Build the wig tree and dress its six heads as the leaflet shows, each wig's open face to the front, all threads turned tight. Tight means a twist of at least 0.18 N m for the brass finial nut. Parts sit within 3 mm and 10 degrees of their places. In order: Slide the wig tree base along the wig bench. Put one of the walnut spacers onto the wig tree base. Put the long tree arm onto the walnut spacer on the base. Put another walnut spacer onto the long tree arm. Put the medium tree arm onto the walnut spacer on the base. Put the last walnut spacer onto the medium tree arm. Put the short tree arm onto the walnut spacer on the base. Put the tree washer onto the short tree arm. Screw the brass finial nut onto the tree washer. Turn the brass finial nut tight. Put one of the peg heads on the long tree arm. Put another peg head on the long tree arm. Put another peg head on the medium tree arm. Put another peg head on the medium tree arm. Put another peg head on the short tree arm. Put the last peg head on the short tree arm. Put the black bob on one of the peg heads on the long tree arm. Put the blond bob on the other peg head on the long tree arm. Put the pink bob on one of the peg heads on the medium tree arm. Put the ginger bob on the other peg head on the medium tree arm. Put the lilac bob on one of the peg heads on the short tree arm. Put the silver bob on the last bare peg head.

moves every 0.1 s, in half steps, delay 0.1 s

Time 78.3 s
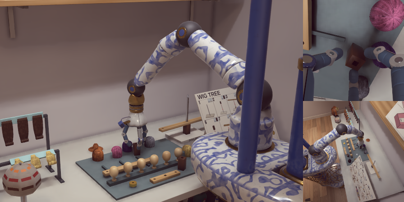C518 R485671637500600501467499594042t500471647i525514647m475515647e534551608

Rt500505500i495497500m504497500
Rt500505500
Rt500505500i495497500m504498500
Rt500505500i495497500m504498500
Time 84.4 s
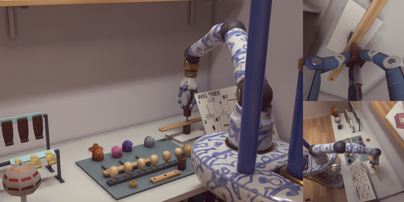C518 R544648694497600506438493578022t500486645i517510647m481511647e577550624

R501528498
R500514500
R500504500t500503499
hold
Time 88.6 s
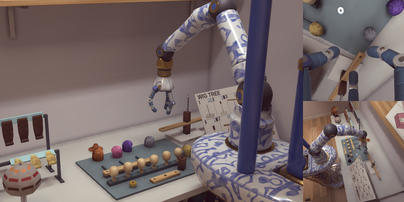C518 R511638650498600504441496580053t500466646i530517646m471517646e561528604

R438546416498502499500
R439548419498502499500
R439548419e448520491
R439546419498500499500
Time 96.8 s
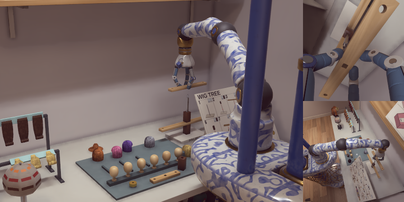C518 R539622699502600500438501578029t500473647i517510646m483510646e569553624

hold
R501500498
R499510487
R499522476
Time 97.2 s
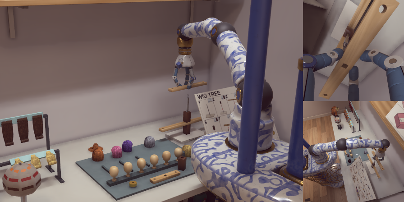C518 R539622699503600500438502578029t500473647i517510646m483510646e568553624

R499526476
R499526485
R500524494
R501522498
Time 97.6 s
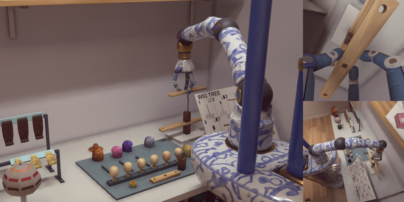C518 R539628695503600500438502578029t500473647i517510646m483510646e570549623

R500520500
R500520500
R500524500
R500528500
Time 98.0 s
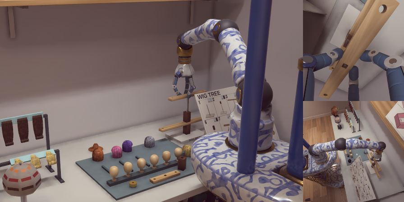C518 R539632695503600500438502578029t500473647i517510646m483510646e570550623

R500540500
R500552500
R501558498e506524513
R500552500
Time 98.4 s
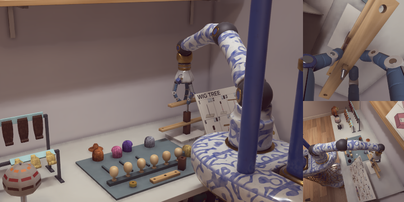C518 R539641695503600500438502578029t500473647i517510646m483510646e570554625

R500538500502500501500
R500524500
R501512498
hold
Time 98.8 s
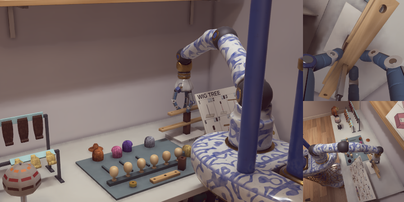C518 R539650695502600501438501578029t500473647i517510646m483510646e570557627

hold
hold
hold
R500500500t500507498i499496499m500496500
Rt500502500i500499500m500499500
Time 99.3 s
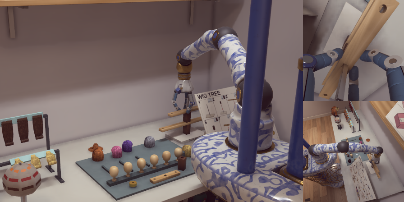C518 R539650695502600501438501578029t500473647i517510646m483510646e570557627

Rt500499500i501500500m499500500
Rt500499500i501501500m499501500
Rt500498500i502501500m498501500
Rt500498500i503501500m497501500
Rt500494499i507503500m493503500
Ri510505500m490505500
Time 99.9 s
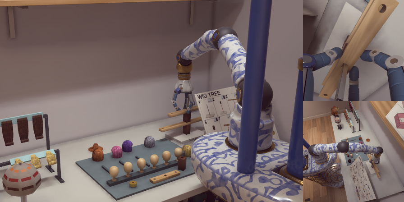C518 R539650695502600501438501578034t500470647i518512646m481512646e570558627

Rt500497500i509505501
Rm494503501
hold
Rt500501500
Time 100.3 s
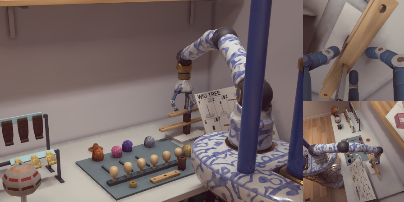C518 R539650695502600501438501578050t500465646i527516646m473516646e570558627

Ri501500500
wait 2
R500476500
R500452500
R500430500
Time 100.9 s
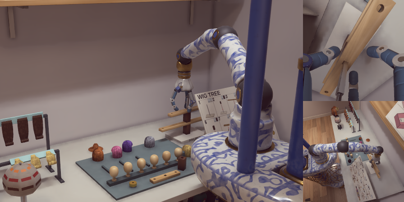C518 R539647695502600501438501578052t500466647i529517647m471517647e570557626

R498418499
R495412496498498499500
R488416487498490499500t500503500i497499500m503498500
R464444460500470500500t500502499i498499499m503498499
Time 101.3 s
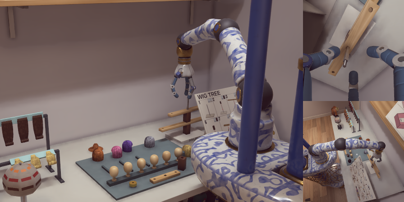C518 R538630694503600500436501577052t500466647i529517647m471517647e571549623

R440478434499452502500t500505499i493496498m507496498
R434498416497442501500t500501500i500499500m501500500
R445510414497442501500t500503499i497498499m504498499
R465518413497442501500t500500501i500500501m499500501e513464473
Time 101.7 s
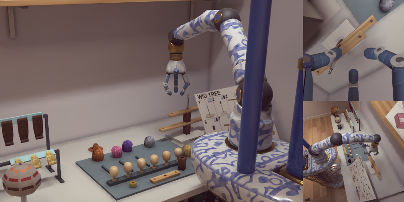C518 R527626680502600501414501550043t500470646i525514646m475514646e569539616

R479526410497440501500t500502500i498499500m502499500e521466474
R492532409499440502500t500504499i494497498m506497498e521468474
R497536407499440502500t500501500i499500500m501500500e521470474
R504536407497442501500i502501501m498501501
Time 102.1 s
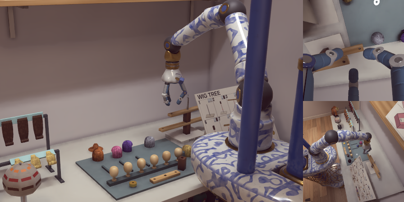C518 R523632660501600502400501508037t500473646i522513645m478513645e572531610

R510540407498442499500t500498501
R512542408498442499500i502501501
R512542408497442501500
R515544407497442501500
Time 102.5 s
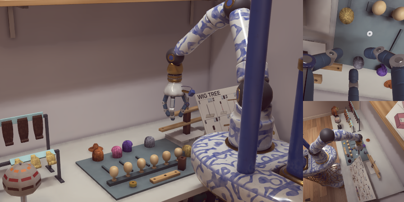C518 R525641641501600502406501465042t500471646i525514646m475514647e576526605

R515544405500440500500
R515546405500440500500
R515548407500442500500
R516550414498448499500
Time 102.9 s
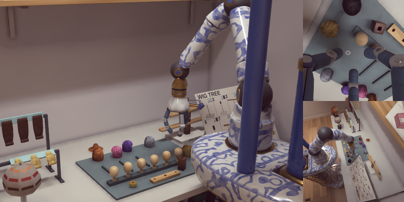C518 R528651620500600502431501428042t500471646i525514647m475514647e575524602

R517548427498458499500e470508506
R516544448500472500500e469512509
R512538468500486500500e469512507
R507522488e480508503
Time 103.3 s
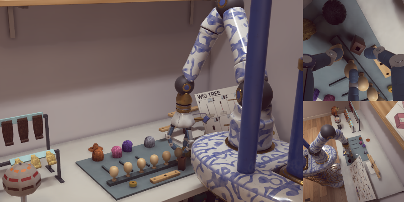C518 R531660608499600502452501412042t500471646i525514647m475514647e568525603

hold
R502500501
hold
R500502500
R500518500
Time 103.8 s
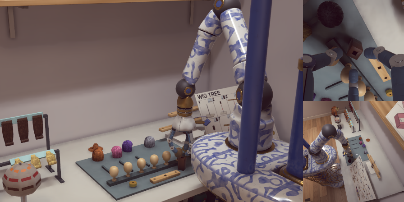C518 R532663606499600502454501411042t500471646i525514647m475514647e566526603

R501536503497502501500
R501542503
R501536503
R501522498
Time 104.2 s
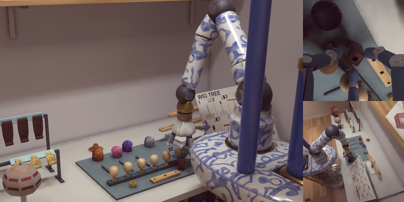C518 R532668606499600501453500412042t500471646i525514647m475514647e561531606

hold
hold
Rt500502500i498499500m503498500
Rt500505500i496498500m505497500
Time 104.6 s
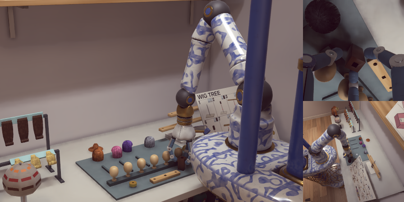C518 R532672606499600501453500412042t500471646i525514647m475514647e558532607

hold
Rt500505500i496498500m505497500
Rt500505500i496498500m505497500
Rt500505500i496498500m505497500
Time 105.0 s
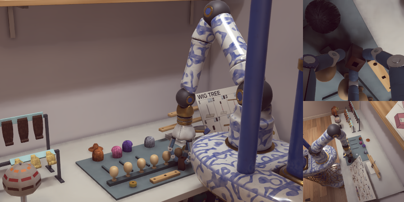C518 R532672606499600501453500412032t500476646i521512647m480512647e558532607

Rt500505500i500500499m501500500
Rt500505500i500500499m500501499
Rt500505500
Rt500505500
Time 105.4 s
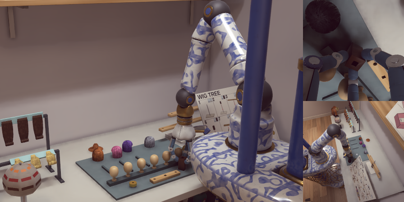C518 R532672606499600501453500412027t500481646i521512647m481510647e558532607

Rt500501499i496498499m506497498
Rt500503498i491496497m511494496
R500496500t500505496i488494495m514492494
R499478502m512494495
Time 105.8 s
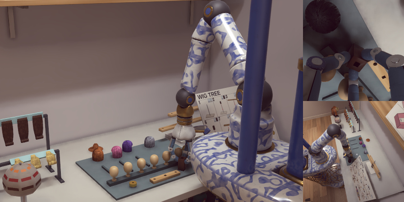C518 R532672606499600501453500412023t500485646i521511646m482510646e558532607

R499460502
R500454500i489496496
R500458500t500505498m511496495
R500476500
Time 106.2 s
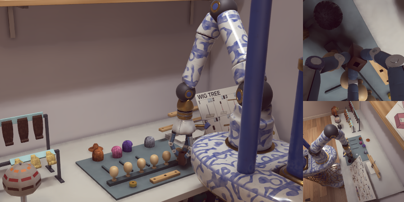C518 R532666606499600501453500412022t500486645i520510646m483509646e564528604

R500492500i488497495
hold
R500500500
R500498500
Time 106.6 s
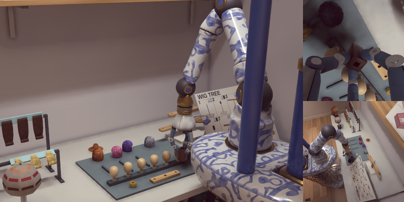C518 R532662606499600501453500412022t500486645i520510646m483509646e567526603

R495482507
R492462516500502500500m512497495
R489444534500506500500
R485436554499508502500
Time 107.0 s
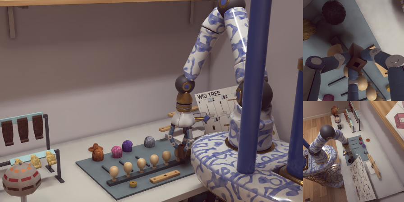C518 R531659607499600501453500412022t500486645i520511646m483509646e571524602

R485438573499508502500
R487440585497510501500
R488444592497512501500
R488448592500512500500
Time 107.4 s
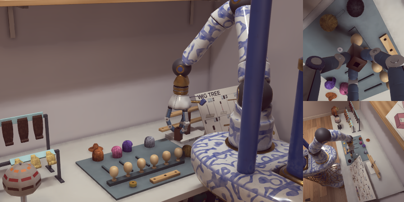C518 R528645622499600500447499415022t500486645i520511646m483509646e581523601

R489450594500512500500
R488452592500512500500
R490452593502512501500
R492452593502512501500
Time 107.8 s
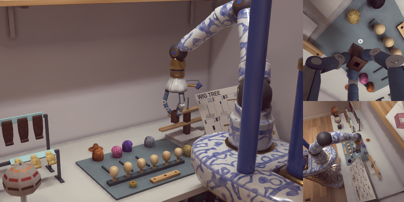C518 R526635639498600499440499420022t500486645i520511646m483509646e583526605

R495452597499512502500e498532533
R499454598499512502500e495536535
R507460597502512501500t500503499i488497495m513497495e491536533
R517464595502512501500
